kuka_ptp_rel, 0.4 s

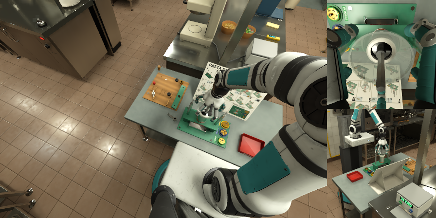R joints -19 10 130 0 40 -18, 429 128 232, 0 0 -100, 80 60 0, 126, tips 0 -71 147, 67 -22 146, 41 57 147, -42 57 147, -68 -22 147. Torso joints 722. Base. Camera 1 214 890, 43 19 -88, 41 -91 0

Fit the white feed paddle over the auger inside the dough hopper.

PTP_REL {A1 0.08, A2 -4.45, A3 -1.11, A4 0.00, A5 5.56, A6 -0.08}
GRIP(126.9)
